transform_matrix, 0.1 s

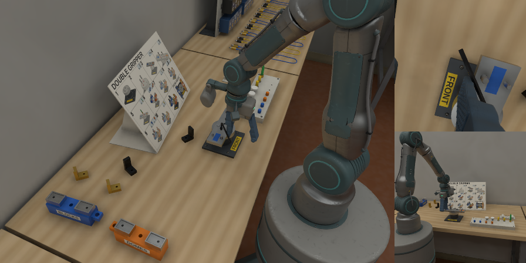R 370 -65 971, 1 -1 -100, 98 22 1, 72. Base. Camera 10 661 1695, 42 -61 -67, -81 -59 3
matrix: -0.219 0.976 0.008 0.370 0.976 0.219 -0.006 -0.065 -0.008 0.006 -1.000 0.971; gripper: 0.072
base: 0.000 0.000 0.000

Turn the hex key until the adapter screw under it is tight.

matrix: -0.219 0.976 0.004 0.404 0.976 0.219 0.003 -0.036 0.002 0.004 -1.000 0.971
